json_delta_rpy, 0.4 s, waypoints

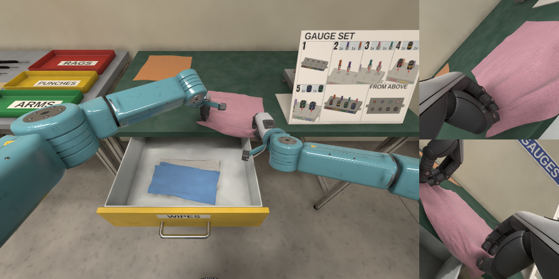R 610 -164 855, 50 0 -86, 86 0 50, 12, tips 16 34 123, 21 60 123, 4 63 123. L 663 19 865, 1 0 -100, -99 14 -1, 0, tips 17 -44 122, 22 -56 125, 4 -53 123. Base. Head 0 49. Camera 165 0 1311, 66 0 -75, 0 -100 0

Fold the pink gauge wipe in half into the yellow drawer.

{"right": {"position": {"x": 0.5, "y": 0.0, "z": 0.7}, "rotation": {"roll": 0.0, "pitch": 2.0, "yaw": 0.0}, "grip": 0.00, "thumb": {"thumb_x": 1.4, "thumb_y": 18.9, "thumb_z": -5.3}, "index": {"index_x": -0.3, "index_y": -11.3, "index_z": -2.3}, "middle": {"middle_x": 0.0, "middle_y": -6.0, "middle_z": -1.0}}, "left": {"position": {"x": 0.2, "y": 0.3, "z": -1.5}, "rotation": {"roll": 0.1, "pitch": 0.1, "yaw": 0.0}, "thumb": {"thumb_x": 2.0, "thumb_y": -21.8, "thumb_z": -10.9}, "index": {"index_x": -1.8, "index_y": 15.4, "index_z": -6.5}, "middle": {"middle_x": 0.4, "middle_y": 4.3, "middle_z": -2.3}}}
